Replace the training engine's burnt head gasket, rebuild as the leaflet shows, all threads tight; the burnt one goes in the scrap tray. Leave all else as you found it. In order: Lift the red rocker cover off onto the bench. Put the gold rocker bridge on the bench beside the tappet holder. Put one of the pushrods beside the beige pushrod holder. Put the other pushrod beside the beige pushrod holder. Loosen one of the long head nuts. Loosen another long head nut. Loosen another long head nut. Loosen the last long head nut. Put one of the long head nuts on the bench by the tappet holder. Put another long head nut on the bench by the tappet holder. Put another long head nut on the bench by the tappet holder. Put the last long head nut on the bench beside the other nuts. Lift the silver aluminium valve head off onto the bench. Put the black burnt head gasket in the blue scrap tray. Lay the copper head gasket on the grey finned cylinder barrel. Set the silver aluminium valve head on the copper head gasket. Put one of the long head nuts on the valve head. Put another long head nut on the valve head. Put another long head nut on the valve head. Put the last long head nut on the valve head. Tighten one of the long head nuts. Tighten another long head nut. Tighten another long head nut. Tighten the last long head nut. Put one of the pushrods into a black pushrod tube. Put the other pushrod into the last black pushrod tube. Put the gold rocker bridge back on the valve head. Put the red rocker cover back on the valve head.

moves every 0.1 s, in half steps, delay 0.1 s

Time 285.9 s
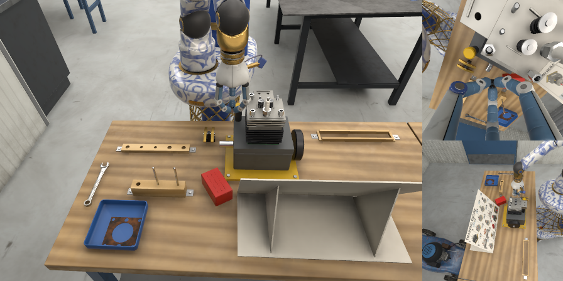C544 R506621415500600499494499400007t500488645i510505645m490506645e487519484

R577434514
R586464518
R593494518
R587516517
R574522515
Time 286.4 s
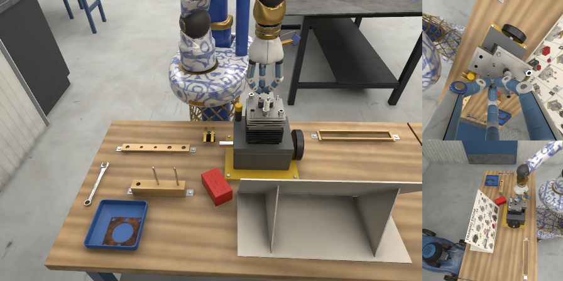C544 R528611419500600499494499400007t500488645i510505645m490506645e491518487

R552518512501500498500e528508490
R532512506
R514506504
hold
R500498500
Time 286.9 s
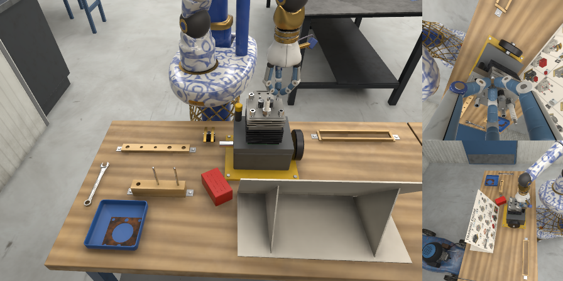C544 R538614422500600500494500400007t500488645i510505645m490506645e497520485

hold
R498500499
R498504499
R501508498
R501510498
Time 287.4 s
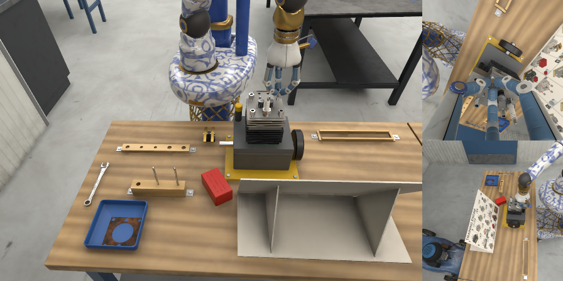C544 R538615421500600500494500400007t500488645i510505645m490506645e497520485

R500510500
R500510500
R500508500
R500508500
R500508500
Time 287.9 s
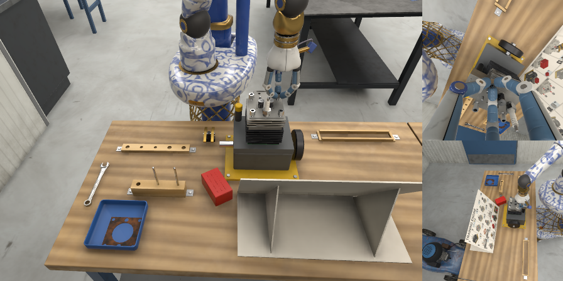C544 R538617421500600500494500400007t500488645i510505645m490506645e497521484

R500506500
R500500500
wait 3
Ri487493492m513491492
hold
Ri487494493m512492493
Rt500505498i494497497m506496497
Rt500499500i500499500m501500500
Ri501500500m499501500
Rt500498500i501501500
Ri502501499m498501499
Rt500498500
hold
Ri502501501m499501501
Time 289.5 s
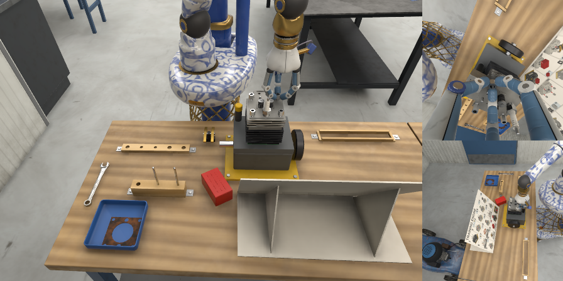C544 R538618421500600500494500400015t500484646i514507645m486508646e497521483

Rt500498500i502502501m498501501
Ri502502501m498501501
Rt500498501m498501501
Ri501501501
hold
R500492500
R500480500
R498466499
R498454496
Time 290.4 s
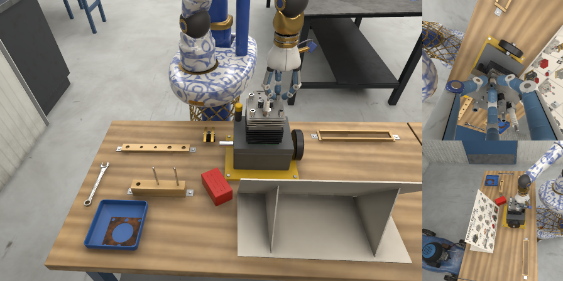C544 R538616421500600500494500400020t500482647i516509647m484509647e497520484

R497454493t500494500i505503500m495503500
R497466491t500489500i510506500m490506500
R498478489t500484500i514508500m486508500
R496482488t500483500i516509500m484509500
R496484488t500482500i516510500m483510500
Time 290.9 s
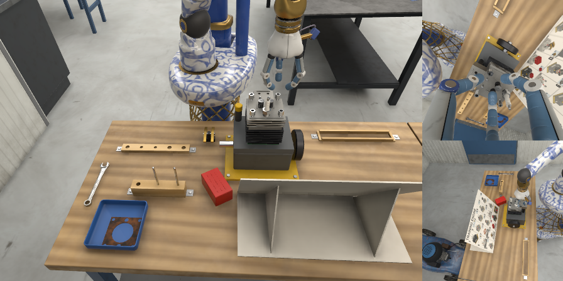C544 R537606419500600500494500400045t500468647i526515647m474515647e495520485

R497484486t500482500i517510500m483510500
R497484486t500482500i516510500m484510500
R495484485t500482500i517509500m484510500
R495486485t500483500i516509500m484509500
R495486485t500483499i516509499m484509499
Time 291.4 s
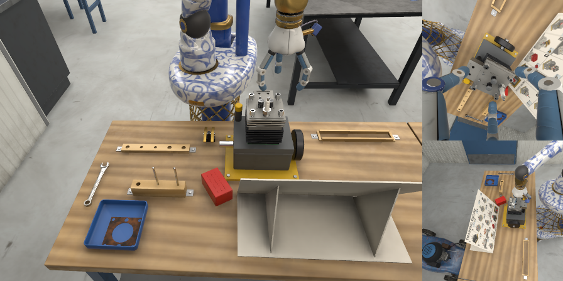C544 R536603416500600500494500400097t500443647i548528647m452528647e496520484

R495486485t500487499i512507499m488507499
R495484485
R495484485
R495484485
R495486485
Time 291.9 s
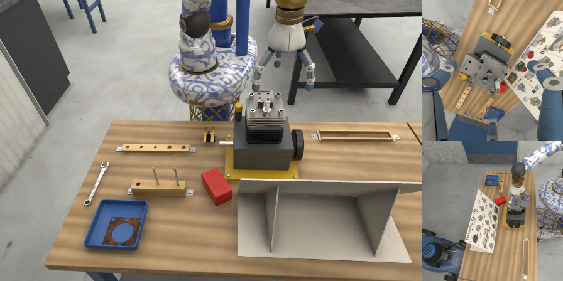C544 R535599412500600500494500400134t500424646i565538646m435538646e496521482

R495486485
R495486485500498500500
R495488482
R495498485
R496510488
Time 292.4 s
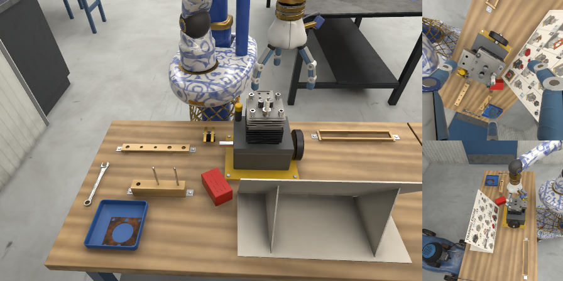C544 R534595408500600500495500400135t500424646i565538646m435538646e496522480

R498516492
R498520496
R498520499
R500520500
R500520500
